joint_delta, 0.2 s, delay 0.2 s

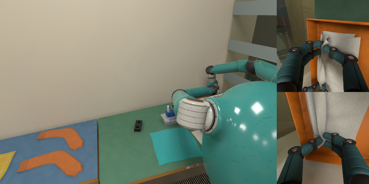R joints 95 44 -95 53 94 -76 -61, 621 -296 833, 0 -21 -98, 0 98 -21, 1, tips 0 -9 142, 12 8 145, -12 9 145. L joints 88 4 -78 61 -90 38 156, 440 -296 835, 0 -69 -72, 0 72 -69, 2, tips 0 9 142, 12 -10 145, -12 -10 145. Torso joints 460. Base. Camera -398 513 1535, 87 -16 -46, -23 -97 -10

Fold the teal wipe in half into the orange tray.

R500499501499502500501521t500489503i500511501m500510502 L500500500500500500500520t500512504i500491502m500491502 B500500500
